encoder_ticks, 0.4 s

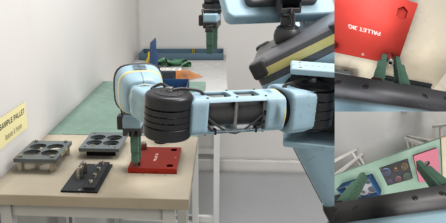R joints 25 119 27 110 126 -99 32, 375 -398 247, 0 0 -100, 0 100 0, 110. L joints 122 38 -89 105 93 -92 74, 497 164 39, 0 0 -100, -13 99 0, 16. Torso joints 387. Base. Camera 127 1398 511, 22 -94 -26, -98 -22 -2
2330,3407,2360,3305,3481,926,2407,110,3434,2482,1032,3240,3108,1001,2892,16,387,0,0,2048

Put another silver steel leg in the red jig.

2329,3408,2360,3305,3481,927,2406,110,3423,2482,1027,3239,3097,1009,2891,0,387,0,0,2048
